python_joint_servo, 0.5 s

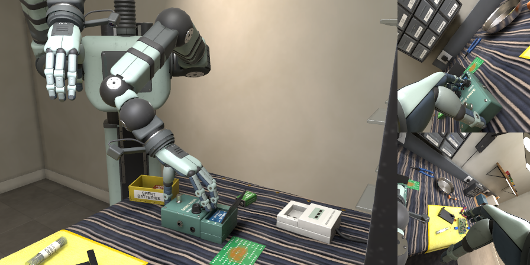R joints 152 5 37 93 38 -22 -3, 555 -68 265, 0 0 -100, 100 0 0, 81, tips 13 -10 103, 18 89 104, 3 90 105, -11 90 102. L joints 113 -15 34 73 70 -6 43, 585 125 44, 10 12 -99, -61 -78 -16, 81, tips 13 7 104, 19 -88 105, 2 -90 105, -10 -84 102. Torso joints 655. Camera 1171 50 348, -95 16 -26, 17 99 0
right.servo_j([2.647, 0.081, 0.641, 1.631, 0.659, -0.383, -0.044])
right.gripper.move(0.081)
right.move_thumb(0.013, -0.010, 0.103)
right.move_index(0.018, 0.089, 0.104)
right.move_middle(0.003, 0.090, 0.105)
right.move_ring(-0.011, 0.090, 0.102)
left.servo_j([1.974, -0.256, 0.588, 1.268, 1.226, -0.112, 0.743])
left.gripper.move(0.081)
left.move_thumb(0.013, 0.007, 0.104)
left.move_index(0.019, -0.088, 0.105)
left.move_middle(0.002, -0.090, 0.105)
left.move_ring(-0.010, -0.084, 0.102)
torso.move(0.655)

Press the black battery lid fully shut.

right.servo_j([2.647, 0.083, 0.640, 1.633, 0.659, -0.382, -0.045])
left.servo_j([2.029, -0.191, 0.606, 1.242, 1.194, -0.195, 0.655])
left.move_thumb(0.013, 0.018, 0.099)
left.move_index(0.018, -0.098, 0.100)
left.move_middle(0.003, -0.100, 0.099)
left.move_ring(-0.010, -0.098, 0.098)
